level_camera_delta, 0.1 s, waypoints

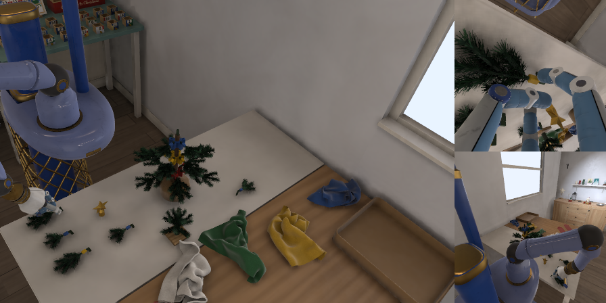R -473 1180 868, 37 87 32, 66 -49 57, 22, tips 0 19 123, 17 10 147, -16 10 147. Base. Camera 1211, 9 68 72, 99 -13 0

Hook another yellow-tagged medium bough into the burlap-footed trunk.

R500508500499499500500t500500500i501500500m499499500 B500500500
